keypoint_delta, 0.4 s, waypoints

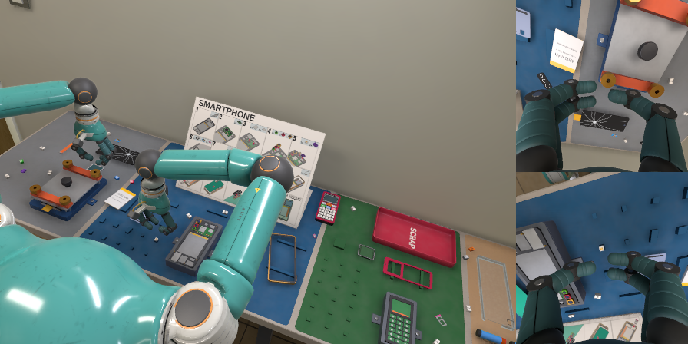R -203 834 704, -1 100 0, -86 -1 50, 14, tips 0 -17 129, 12 15 130, -12 15 130. L -420 771 899, -2 100 -3, -99 -2 16, 14, tips 0 17 129, 12 -15 131, -12 -15 130. Base. Camera 881, 6 65 76, 100 -9 0

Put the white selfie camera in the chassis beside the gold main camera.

R498537499497501503504501498t500500500i500500500m500500500 L500500500505500499496500501t500499499i500499500m500500500 B500500500
